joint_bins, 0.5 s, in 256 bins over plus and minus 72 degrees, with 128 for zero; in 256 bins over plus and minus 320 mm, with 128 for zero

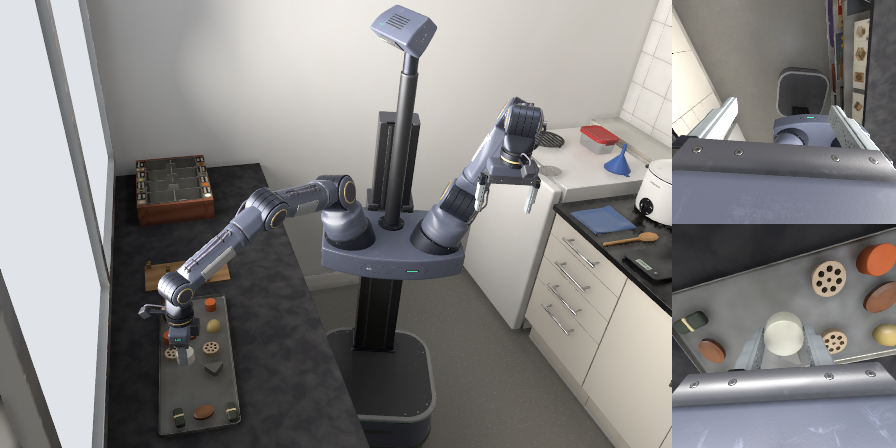R joints 26 63 -32 37 14 70 42, 552 -575 82, 0 0 -100, -100 -10 0, 45. L joints -19 15 3 60 -21 111 15, 428 208 517, 0 0 -100, 0 -100 0, 110. Torso joints 563. Base. Camera 1637 -205 1248, -83 1 -56, -2 100 5

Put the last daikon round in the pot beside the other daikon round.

131 98 127 179 124 104 104 101 128 128 128 128 128 128 128 255 128 128 128 128
